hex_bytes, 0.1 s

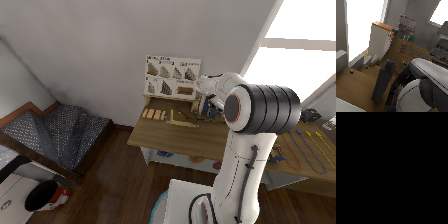R 353 577 603, 7 96 27, 98 -1 -21, 21, tips 21 38 176, 22 96 177, 9 64 90, -14 60 80, -31 59 72. Base. Camera 718, 0 71 70, 100 0 0

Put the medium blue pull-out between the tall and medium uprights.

8027F47F2800800800F347F37738267F388D826800800800800800800800800800800800800
